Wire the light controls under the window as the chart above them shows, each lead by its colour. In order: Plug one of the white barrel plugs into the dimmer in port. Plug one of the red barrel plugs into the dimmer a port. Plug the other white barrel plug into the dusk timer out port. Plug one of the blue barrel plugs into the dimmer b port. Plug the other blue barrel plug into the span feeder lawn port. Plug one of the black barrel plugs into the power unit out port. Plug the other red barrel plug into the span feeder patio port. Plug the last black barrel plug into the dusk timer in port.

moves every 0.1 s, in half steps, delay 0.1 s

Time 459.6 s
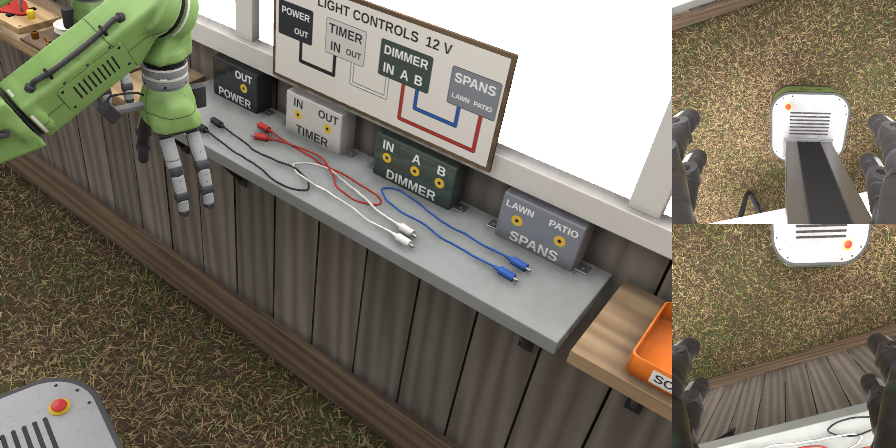C538 R453648459500600500444500583126t518426647i518574647m482574647r482426647e397612414 L408648529500600500556500417126t518574647i518426647m482426647r482574647e343612498

R498500499 L498500499
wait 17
R502500501 L502500501500498500500t500499500i500501500m500501500r500499500
R515510513500502500500t500506500i500494500m500494500r500506500 L511510504500486500500t500494500i500506500m500506500r500494500
R534524526t500512500i500489500m500489500r500511500 L522524510500472500500t500488500i500512500m500512500r500488500
R547536538500504500500t500511500i500489500m500489500r500511500 L532534516500462500500t500489500i500512500m500512500r500488500
R552540541t500509499i500489499m500489499r500511499e528518523 L536540518500456500500t500491500i500511500m500511500r500489500e532534516
R554542542501504498500t500506500i500489500m500489500r500511500e519498515 L538544519501450498500t500494500i500511500m500511500r500489500e529530514
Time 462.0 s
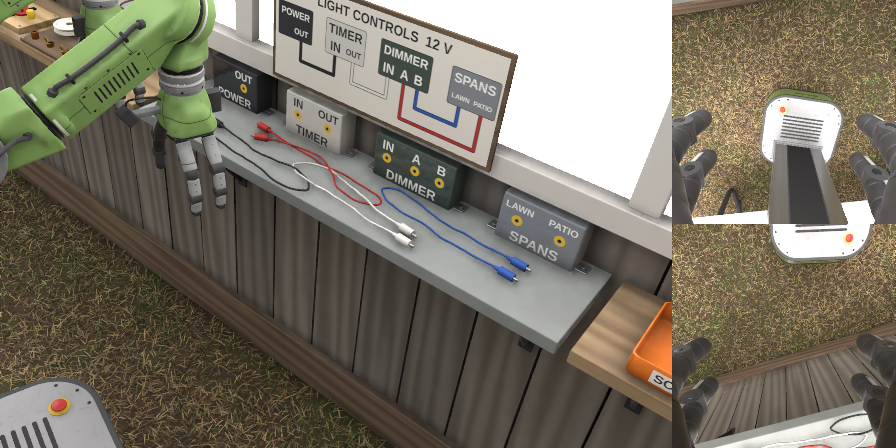C538 R459652463499600499445500584111t518437647i518564647m482564647r482436647e403616419 L412652531500600500569500428110t518563647i518437647m482437647r482563647e348616500

R553544540501506498500t500505500i500489500m500489500r500511500e515488513 L533546519501444498500t500495500i500511500m500511500r500489500e527528513
R554544531501508498500t500506500i500488500m500488500r500512500e519490515 L526544524501438498500t500495500i500511500m500511500r500489500e523522513
R554544519503508499500t500507500i500489498m500489498r500511498e518492513 L518544529501434498500t500493500i500511498m500511498r500489498e519522511
R553540500503506499500t500508500i500489494m500489494r500511494 L507542536501432498500t500492500i500511493m500511493r500489493
R551538483500506500500t500508500i500488488m500488488r500512488 L495538541501428498500t500491500i500512488m500512488r500488488
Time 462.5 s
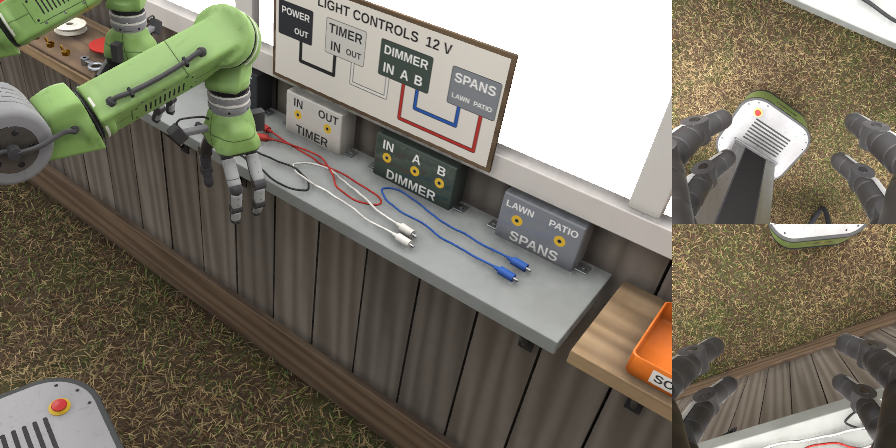C538 R473664472500600500450500586084t518447647i518547646m482547646r482453646e412613426 L421664537499600499596501471085t518554647i518453647m482453647r482547647e355622504

R547532462501508498500t500508498i500488486m500488486r500512486 L482530547501426498500t500491498i500512486m500512486r500488486
R540526447501508498500t500509494i500489489m500489489r500511489 L470526549501424498500t500491494i500511490m500511490r500489490
R534518432501508498500t500509491i500490495m500490495r500510495 L460516553503422499500t500491491i500511495m500511495r500489495
R534510425499508497500t500510488i500490499m500490499r500510499 L454510557502420501500t500491487i500510498m500510498r500490498
R535504419499508497500t500511490i500495500m500495500r500505500 L450504559502420501500t500489489i500506499m500506499r500494499
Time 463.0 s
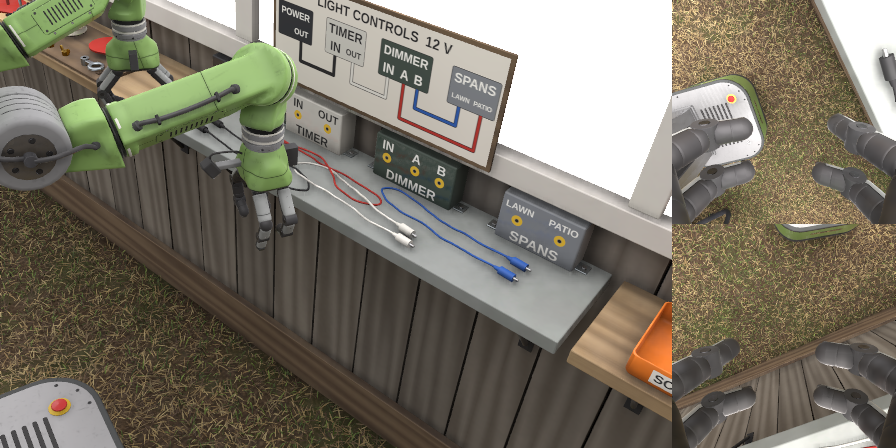C538 R485672462499600500455500589052t518460641i518529631m482529631r482471631e417615426 L416672549500600500593500537052t518539642i518472631m482472631r482528631e355629506

R536500412498508499500t500509493i500495500m500495500r500505500 L443502560500420500500t500491493i500504500m500504500r500496500
R532500408500508500500t500508497 L439498559500420500500t500492497i500502500m500502500r500498500
R525498404500508500500t500508499 L435498557502422501500t500493499
R519498402498506499500t500504499i500498499m500498499r500502499 L433498554502424501500t500496499i500502499m500502499r500498499
R513498404498506499500t500506497i500492496m500492496r500508496 L431500548502426501500t500494498i500508497m500508497r500492497
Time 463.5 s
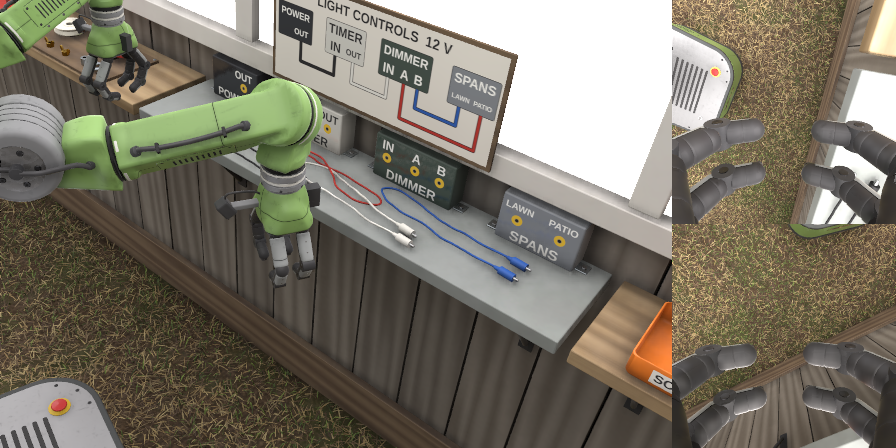C538 R493673439499600501462499592030t518475631i518521631m482521631r482479631e418616421 L402673565501600500546500589031t518525631i518479631m482479631r482522631e354632508

R508500405498508499500t500502500i500500499m500500499r500500499 L430500546501430503500t500498500i500501500m500501500r500499500
R503500410498508499500t500502500i500496499m500496499r500504499 L432500539501434503500t500497499i500505498m500505498r500495498
R499498417498506499500t500500501i500504502m500504502r500496502 L436498532500438500500t500500502i500496502m500496502r500504502
R494498425498506499500 L440498528500442500500t500500501
R491498435 L446498522502448501500e494494503
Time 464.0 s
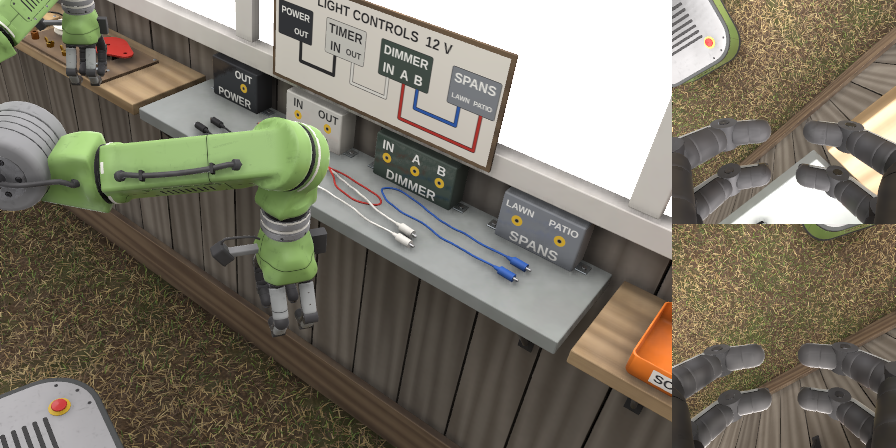C538 R495673416500600501467499594022t518480630i518518629m482518629r482482629e418615417 L385673576501600500485500599021t518520630i518483629m482483629r482517629e351633510

R490500444498504499500 L453500517501452503500
R493500455497504501500 L463500513499458502500
R494502467499504502500 L472500509500466500500
R496498482 L484500505502480501500
Re503560499 L493500501
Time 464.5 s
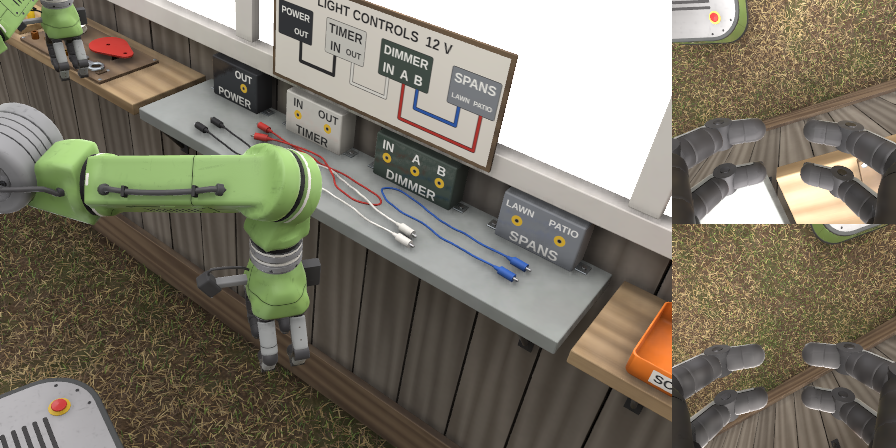C538 R494673402500600500471500596025t518479630i518521630m482521630r482479630e418614414 L374673581500600500447500585026t518521631i518479631m482479631r482521631e350633511

R498498499498500499500
R498498499 L498498499500500500500
hold
hold
hold
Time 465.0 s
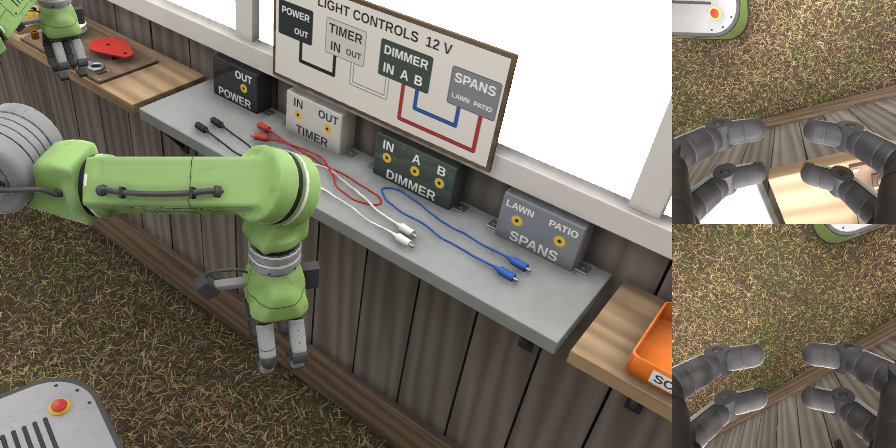C538 R494673401500600500471500596025t518479630i518521630m482521630r482479630e418614414 L373673581500600500444500583026t518521631i518479631m482479631r482521631e350633511

L498498499
hold
R497498498
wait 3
B502498502
B509493507
B520486516
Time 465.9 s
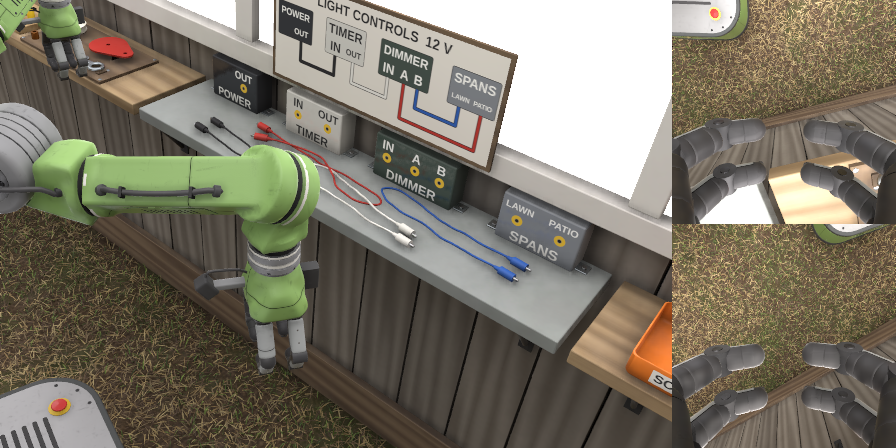C538 R494672402500600500471500596025t518479630i518521630m482521630r482479630e418614414 L373673581500600500444500583026t518521631i518479631m482479631r482521631e350633511

B531478524
B540471531
B548467536
R507504500 B553464540
B555462542
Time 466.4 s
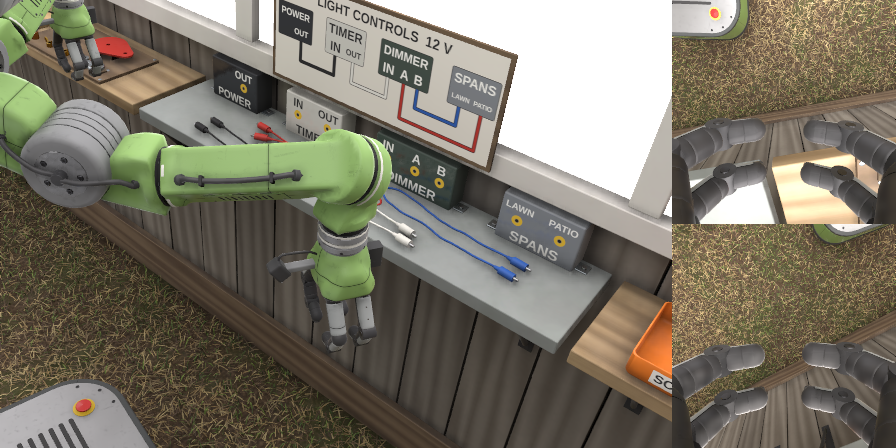C538 R517672413500600500463500593025t518479630i518521630m482521630r482479630e441614420 L381672581500600500437500578026t518521631i518479631m482479631r482521631e364633510

B555462543
B553464541
B548467537
B541471532
B532477525
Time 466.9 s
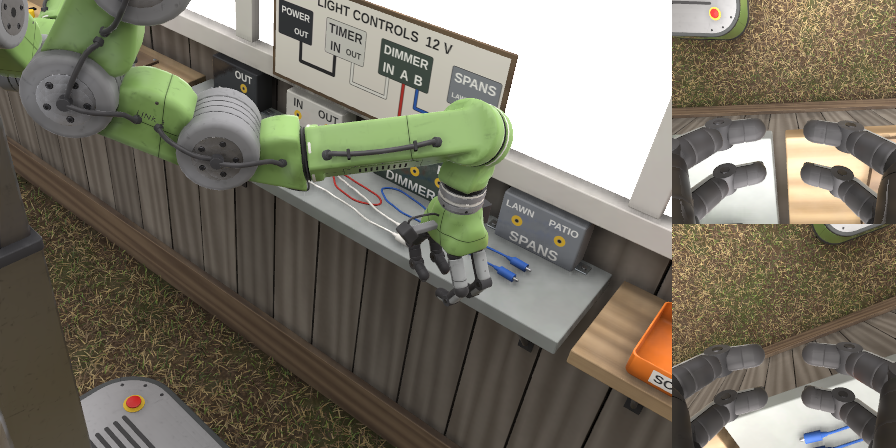C538 R554673438500600500449500586025t518479630i518521630m482521630r482479630e477614433 L395673585500600500426500568026t518521631i518479631m482479631r482521631e388633511

B522484517
B511492509
hold
hold
hold
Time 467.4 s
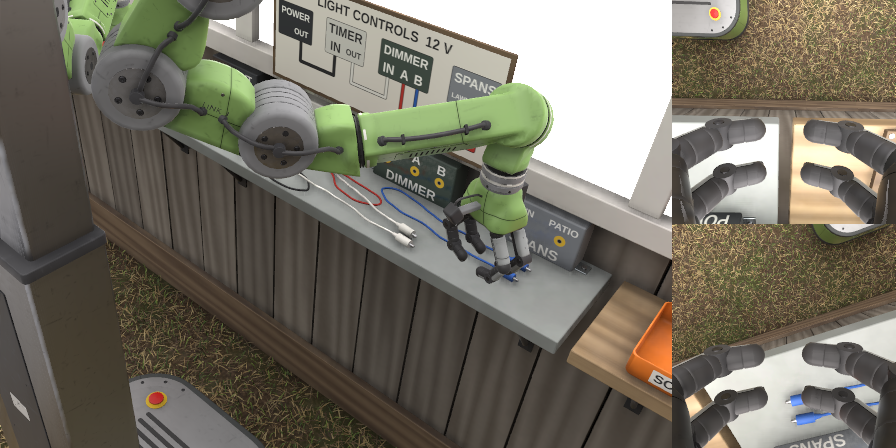C538 R567673449500600500445500583025t518479630i518521630m482521630r482479630e489614439 L400673586499600500423499563026t518521631i518479631m482479631r482521631e397633512

hold
hold
hold
hold
hold
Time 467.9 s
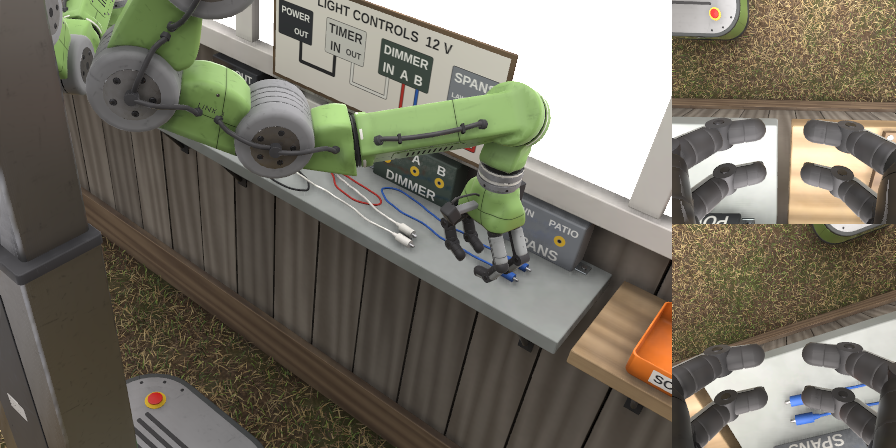C538 R566673449500600500445500583025t518479630i518521630m482521630r482479630e490614439 L399673586500600500423500563026t518521631i518479631m482479631r482521631e397633513

hold
hold
R491500514500514500500
R482504531501530499500e486524502 Le500498500
R473506547502548496500
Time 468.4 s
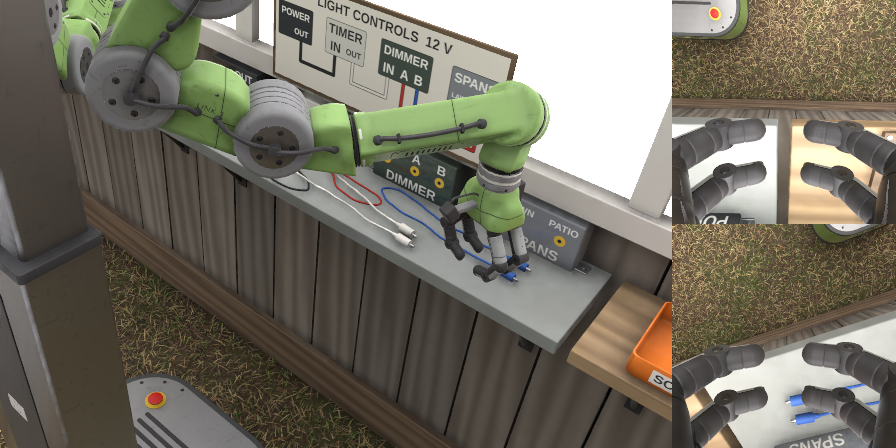C538 R565673450500600500448500585025t518479630i518521630m482521630r482479630e489615439 L399673586500600500423500563026t518521631i518479631m482479631r482521631e397633513

R466506557502560496500
R463504566502566496500
R462508567503568497500
R466508569503568497500
R467508567502568496500
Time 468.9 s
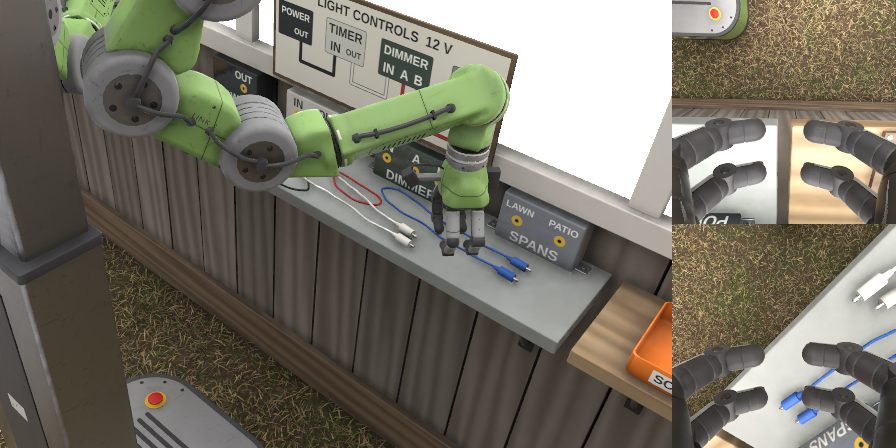C538 R558674465504600499497501600025t518479630i518521630m482521630r482479630e483621441 L399673586500600500423500563026t518521631i518479631m482479631r482521631e397633513

R470506567502568496500
R470506564500568497500
R473506562500564497500
R475506557500558497500e507500516
R479504545500546497500e507496513
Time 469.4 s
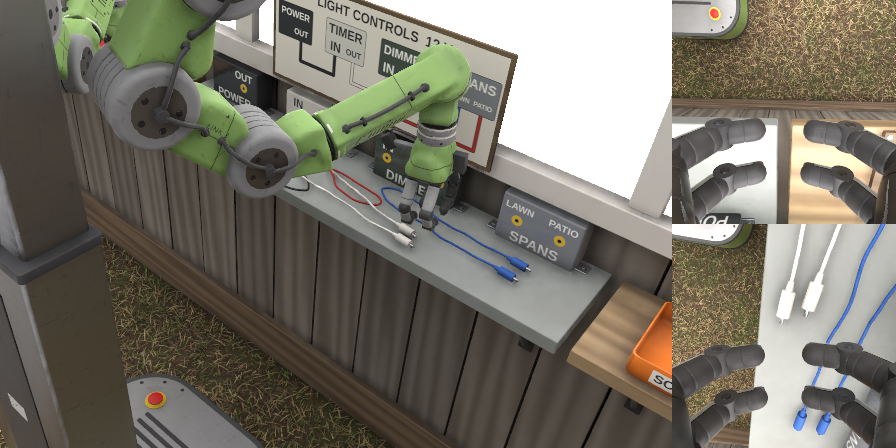C538 R550676482506600495554501584025t518479630i518521630m482521630r482479630e482626444 L399673586500600500423500563026t518521631i518479631m482479631r482521631e397633513

R487502529501534499500
R493502513501518499500
hold
R499500499500500500500
hold
